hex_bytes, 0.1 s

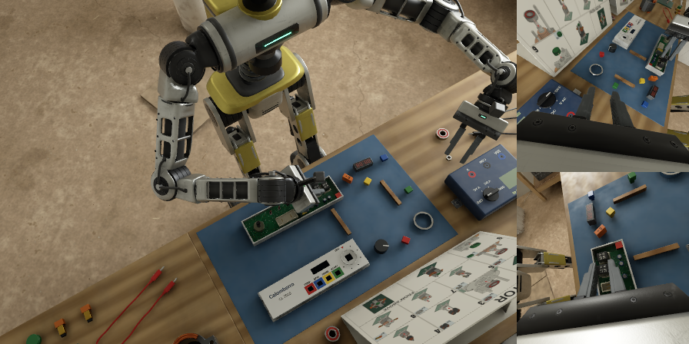R 63 1052 492, 52 76 38, 44 14 -89, 20. L 405 978 533, -49 64 -59, -77 0 64, 29. Base. Camera 1958, -8 89 46, 100 9 0

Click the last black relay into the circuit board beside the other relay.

7F581381F7F7809808FFF800800800800800800BC8800800800
